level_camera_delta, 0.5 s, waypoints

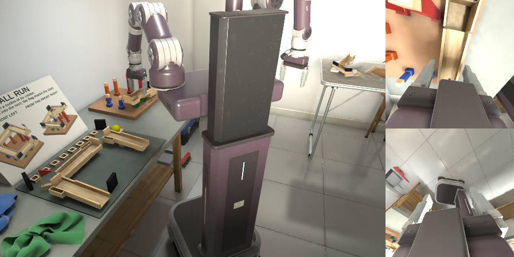R 467 470 1196, 0 100 0, 69 0 -72, 94. L -299 585 1360, -1 100 -1, 93 0 -38, 70. Base. Camera 690, 0 52 85, 100 0 0

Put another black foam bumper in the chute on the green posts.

R500500499500500500500 L500460400501500501500 B500500500
